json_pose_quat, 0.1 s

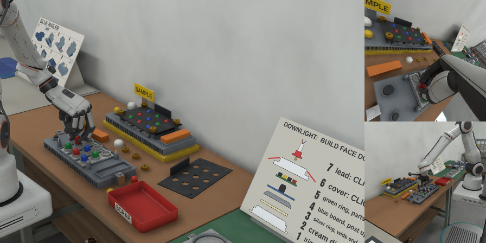R 476 204 73, 0 0 -100, 56 -83 0, 15, tips 22 46 176, 34 82 178, 9 83 178, -14 61 80, -31 59 73. Base. Camera -459 -1275 909, 64 65 -41, 72 -69 1
{"arm": {"position": [0.476, 0.204, 0.073], "rotation": [0.000, 0.957, 0.291, 0.002], "gripper": 0.015, "thumb": [0.022, 0.046, 0.176], "index": [0.034, 0.082, 0.178], "middle": [0.009, 0.083, 0.178], "ring": [-0.014, 0.061, 0.080], "little": [-0.031, 0.059, 0.073]}, "base": [0.000, 0.000, 0.000]}

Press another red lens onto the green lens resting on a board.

{"arm": {"position": [0.476, 0.203, 0.069], "gripper": 0.000, "thumb": [0.022, 0.055, 0.174], "index": [0.033, 0.078, 0.177], "middle": [0.009, 0.078, 0.176], "ring": [-0.014, 0.061, 0.079], "little": [-0.030, 0.059, 0.073]}}
